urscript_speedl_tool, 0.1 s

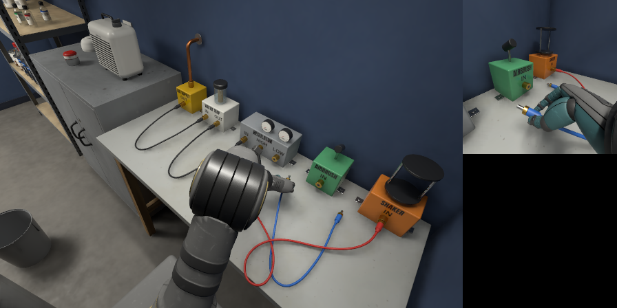R 191 595 488, 32 75 58, 88 -2 -47, 3, tips 14 29 105, 14 51 106, 6 38 53. Base. Camera 651, 2 69 72, 100 -3 0

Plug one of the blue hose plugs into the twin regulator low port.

speedl(in_tool([0.029, -0.199, 0.056, -0.14, -0.08, 0.11]), a=5)
rq_move(255)
set_thumb([0.000, 0.000, 0.000])
set_index([0.000, 0.000, 0.000])
set_middle([0.000, 0.000, 0.000])
set_base([0.000, 0.000, 0.00])
